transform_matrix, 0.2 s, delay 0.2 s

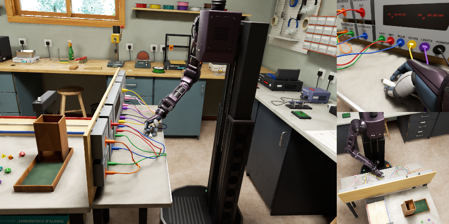R 331 20 12, 1 59 -80, 99 10 9, 9, tips 15 25 104, 13 57 105, 5 36 62, -8 34 55, -18 33 50. Base. Camera 351 1174 611, -8 -92 -38, -100 7 6
matrix: -0.130 0.991 0.010 0.331 0.799 0.099 0.594 0.020 0.588 0.085 -0.805 0.012; gripper: 0.009; thumb: 0.015 0.025 0.104; index: 0.013 0.057 0.105; middle: 0.005 0.036 0.062; ring: -0.008 0.034 0.055; little: -0.018 0.033 0.050
base: 0.000 0.000 0.000

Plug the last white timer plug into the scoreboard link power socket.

matrix: -0.129 0.992 0.012 0.331 0.801 0.097 0.591 0.020 0.585 0.086 -0.807 0.006; gripper: 0.004; thumb: 0.012 0.028 0.104; index: 0.013 0.052 0.105; middle: 0.005 0.037 0.062
